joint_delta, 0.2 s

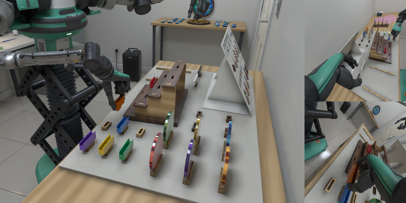R joints 50 57 -54 101 98 -67 -74, 458 -174 97, 20 3 -98, -19 98 -1, 42, tips 15 9 124, 16 88 126, 6 44 64, -10 41 58, -21 41 52. L joints 64 60 -21 65 97 -101 -26, 500 429 315, -22 -31 -92, -82 57 0, 40, tips 15 -19 125, 23 -74 125, 6 -74 125, -10 -40 66, -22 -39 59. Torso joints 288. Base. Camera 929 -804 501, -42 78 -46, 88 47 1

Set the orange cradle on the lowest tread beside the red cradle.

R565419467477467482560485t501522498i501479499m500501498r499501499l500501498 L502500500500500499501501t500500500r500500500l500500500 T499 B500500500
